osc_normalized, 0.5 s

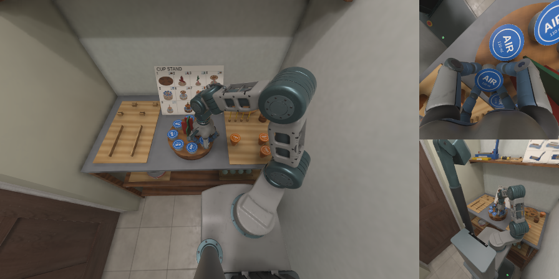R 409 179 108, 0 0 -100, 99 13 0, 48, tips 0 -34 156, 33 0 157, 0 33 157, -34 0 156. Base. Camera 10 162 729, 54 -1 -84, -2 -100 0

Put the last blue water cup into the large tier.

[0.001, 0.002, -0.017, 0.000, 0.000, 0.000, 0.42, 0.000, -0.021, 0.005, 0.023, 0.000, 0.012, 0.000, 0.022, 0.008, -0.024, 0.000, 0.006, 0.000, 0.000, 0.000]
